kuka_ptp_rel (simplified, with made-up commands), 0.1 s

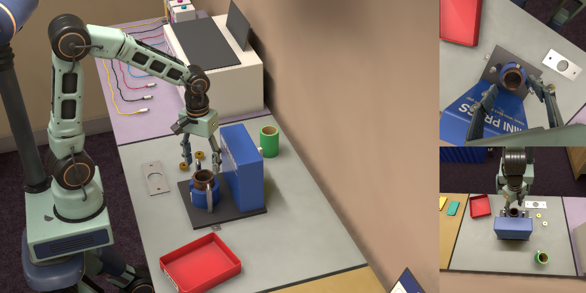R joints -15 6 -12 122 1 52 -42, 393 26 152, -1 -1 -100, -70 71 0, 81. Torso joints 332. Base. Camera 110 -1371 1279, 19 78 -60, 96 -27 -5

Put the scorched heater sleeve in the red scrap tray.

PTP_REL {A1 0.09, A2 1.41, A3 0.13, A4 0.81, A5 0.40, A6 -2.18, A7 -0.24}
